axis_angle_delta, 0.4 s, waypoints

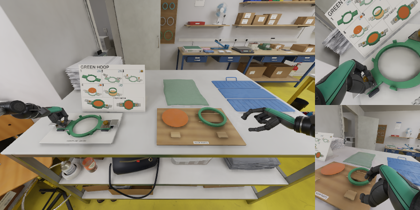R 430 -415 121, 21 58 -79, 97 0 26, 44, tips 15 17 124, 24 76 125, 6 76 125, -10 41 66, -21 39 60. L 502 512 45, 1 0 -100, -100 9 -1, 0, tips 14 -39 125, 23 -48 120, 6 -45 70, -10 -42 61, -22 -41 56. Base. Head 0 38. Camera 85 -3 497, 79 0 -62, 0 -100 0

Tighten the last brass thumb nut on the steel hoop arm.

right position: 0.3 0.2 0.0; rotation: -0.50 0.86 0.01 0.2; thumb: -0.1 0.0 0.0; index: 0.0 0.1 0.0; middle: 0.0 0.0 0.0; ring: 0.0 0.0 -0.1; little: 0.0 0.0 -0.1
left position: 0.5 0.4 -0.2; rotation: 0.18 -0.98 0.07 0.2; gripper: 0.9; thumb: -1.2 0.8 -0.1; index: 0.4 -2.0 0.5; middle: 0.0 0.0 0.0; ring: 0.0 0.0 -0.1; little: 0.0 0.0 0.0
base: 0.1 0.0 -0.1
